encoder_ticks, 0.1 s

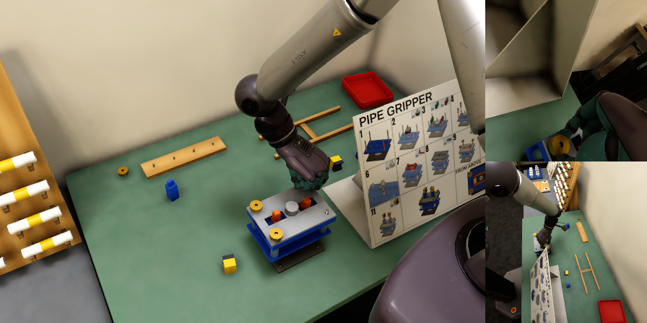R joints 20 62 33 95 139 -75 9, 424 -29 125, 0 0 -100, -90 -44 0, 6, tips 9 33 122, 16 62 124, 6 45 63, -10 43 56, -22 42 51. Torso joints 826. Camera 64 432 807, 53 -43 -73, -63 -78 0
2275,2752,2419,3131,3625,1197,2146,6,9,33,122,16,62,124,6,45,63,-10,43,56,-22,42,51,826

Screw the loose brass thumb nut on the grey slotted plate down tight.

2274,2753,2419,3130,3624,1197,2147,0,29,70,103,23,31,108,6,45,63,-10,43,56,-22,42,51,826
